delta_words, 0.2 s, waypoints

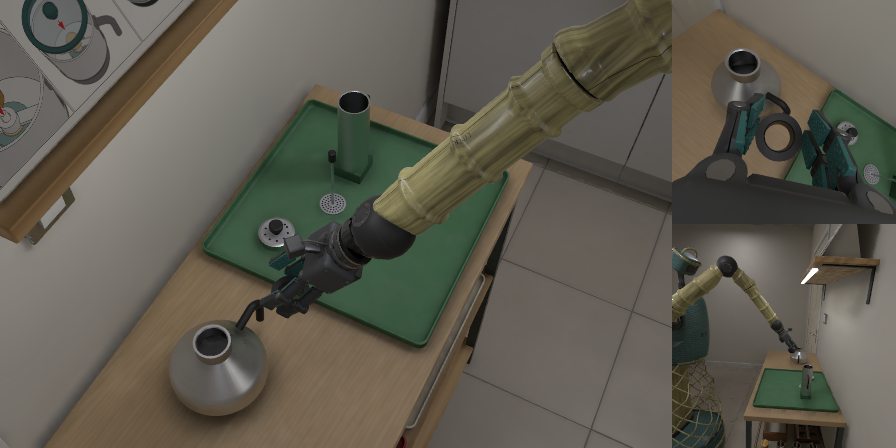R -85 1051 648, -62 78 9, 14 0 99, 58. Camera 1223, -1 81 59, 100 1 0

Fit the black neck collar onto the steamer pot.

R left 15 up 7 near 18 ccw 5 close 10
